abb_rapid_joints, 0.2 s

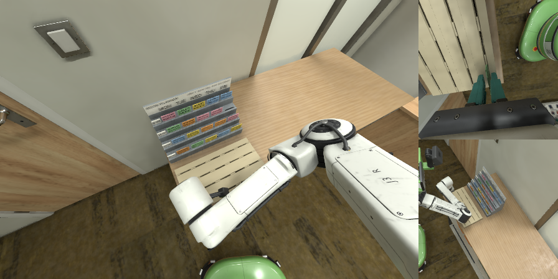R joints 23 62 -126 135 46 -88 10, 541 229 38, 0 0 -100, -93 -37 0, 16. Torso joints 521. Base. Head -4 62. Camera 506 190 596, 47 -4 -88, -8 -100 0
MoveAbsJ [23.5,62.0,-126.0,134.6,45.6,-87.8,9.8], vmax, fine, tool0;
g_MoveTo 15.9;
Set_torso [521.1];
Set_base [0.0,0.0,0.0];
Set_head [-4.3,61.9];

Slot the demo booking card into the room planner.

MoveAbsJ [23.5,61.9,-126.2,134.4,45.4,-87.6,9.7], vmax, fine, tool0;
g_MoveTo 0.0;
Set_base [-0.1,0.0,0.0];
Set_head [-4.4,61.9];
